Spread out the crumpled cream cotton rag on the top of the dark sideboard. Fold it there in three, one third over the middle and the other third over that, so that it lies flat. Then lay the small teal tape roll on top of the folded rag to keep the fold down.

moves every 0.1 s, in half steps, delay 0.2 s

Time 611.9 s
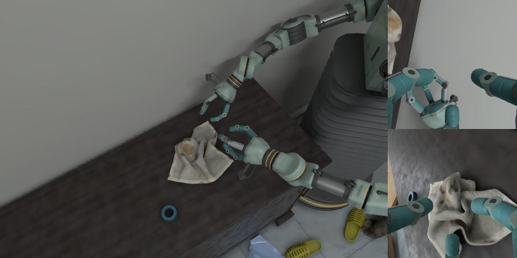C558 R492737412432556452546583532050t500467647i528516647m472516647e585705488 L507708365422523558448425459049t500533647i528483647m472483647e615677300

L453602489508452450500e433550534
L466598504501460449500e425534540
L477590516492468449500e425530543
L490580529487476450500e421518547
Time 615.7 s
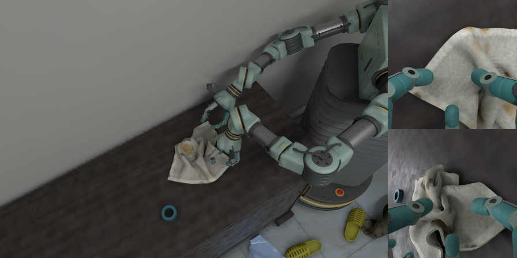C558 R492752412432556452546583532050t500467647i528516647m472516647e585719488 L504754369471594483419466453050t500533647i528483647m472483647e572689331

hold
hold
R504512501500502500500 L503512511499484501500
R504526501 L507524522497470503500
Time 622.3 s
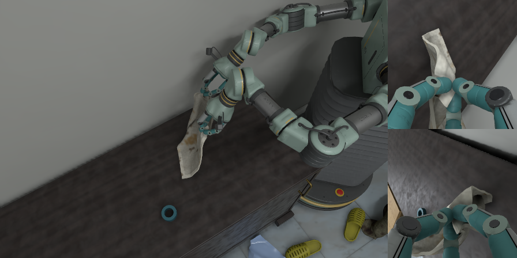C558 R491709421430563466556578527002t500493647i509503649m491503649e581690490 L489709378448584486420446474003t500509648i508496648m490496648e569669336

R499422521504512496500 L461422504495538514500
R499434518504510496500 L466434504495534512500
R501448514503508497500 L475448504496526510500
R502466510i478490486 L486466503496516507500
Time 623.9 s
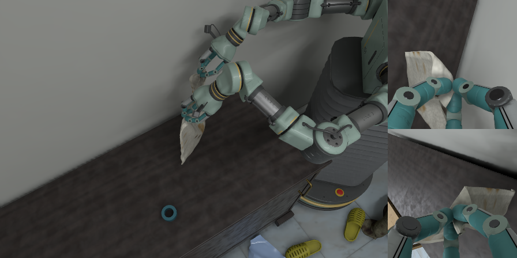C558 R490690426430567475563575522002t500493647i510503649m491503649e581674486 L477690379436577503424436504003t500508648i508495648m490497648e569666337

hold
hold
hold
hold
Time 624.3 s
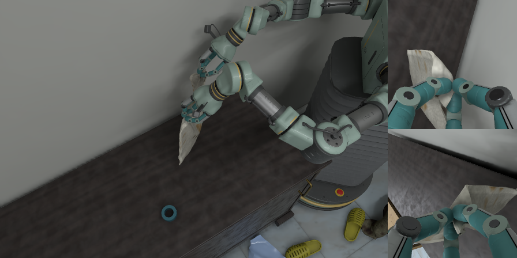C558 R490690426430567475563575522002t500493647i510503649m491503649e581674486 L477690379436577503424436504003t500508648i508495648m490497648e569666337

hold
hold
hold
hold
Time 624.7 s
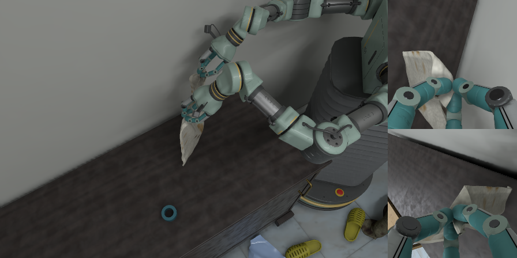C558 R490690426430567475563575522002t500493647i510503649m491503649e581674486 L477690379436577503424436504003t500508648i508495648m490497648e569666337

hold
hold
hold
hold
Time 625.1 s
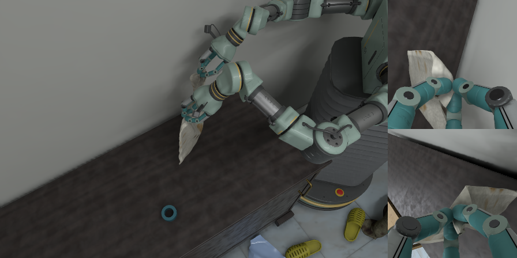C558 R490690426430567475563575522002t500493647i510503649m491503649e581674486 L477690379436577503424436504003t500508648i508495648m490497648e569666337

hold
hold
hold
hold
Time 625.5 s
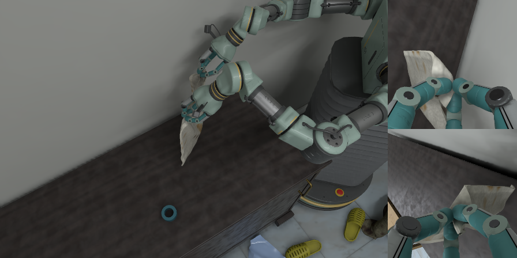C558 R490690426430567475563575522002t500493647i510503649m491503649e581674486 L477690379436577503424436504003t500508648i508495648m490497648e569666337

hold
hold
hold
hold
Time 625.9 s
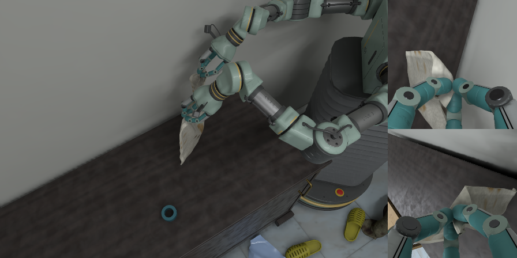C558 R490690426430567475563575522002t500493647i510503649m491503649e581674486 L477690379436577503424436504003t500508648i508495648m490497648e569666337

hold
hold
hold
hold
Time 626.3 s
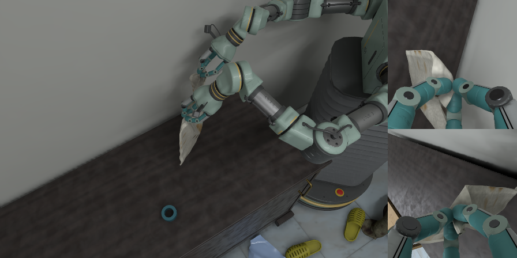C558 R490690426430567475563575522002t500493647i510503649m491503649e581674486 L477690379436577503424436504003t500508648i508495648m490497648e569666337

hold
hold
hold
hold
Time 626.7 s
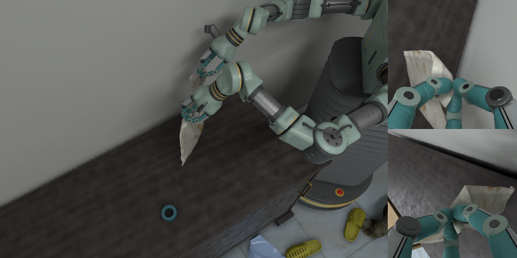C558 R490690426430567475563575522002t500493647i510503649m491503649e581674486 L477690379436577503424436504003t500508648i508495648m490497648e569666337

hold
hold
hold
hold
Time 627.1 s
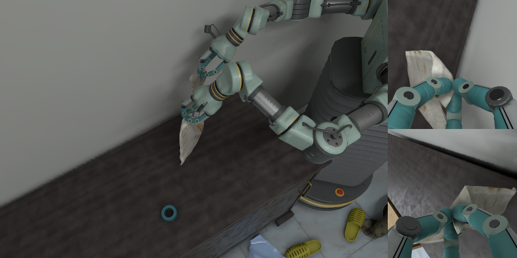C558 R490690426430567475563575522002t500493647i510503649m491503649e581674486 L477690379436577503424436504003t500508648i508495648m490497648e569666337

hold
hold
hold
hold
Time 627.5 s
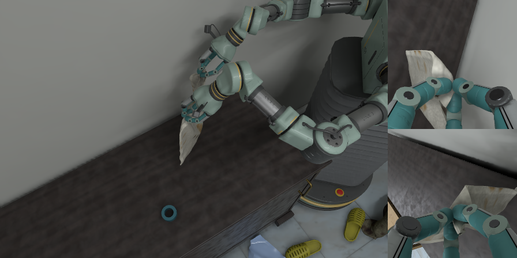C558 R490690426430567475563575522002t500493647i510503649m491503649e581674486 L477690379436577503424436504003t500508648i508495648m490497648e569666337

hold
hold
hold
hold
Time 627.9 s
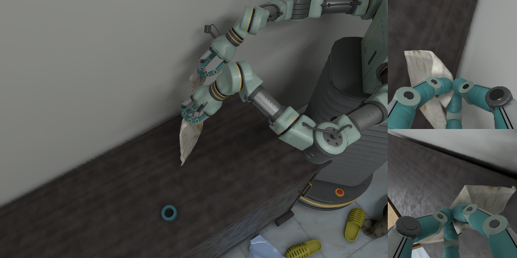C558 R490690426430567475563575522002t500493647i510503649m491503649e581674486 L477690379436577503424436504003t500508648i508495648m490497648e569666337

hold
hold
hold
hold
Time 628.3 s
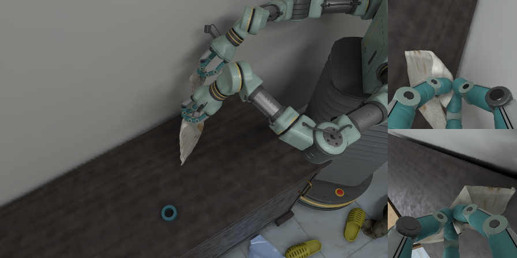C558 R490690426430567475563575522002t500493647i510503649m491503649e581674486 L477690379436577503424436504003t500508648i508495648m490497648e569666337

hold
hold
hold
hold
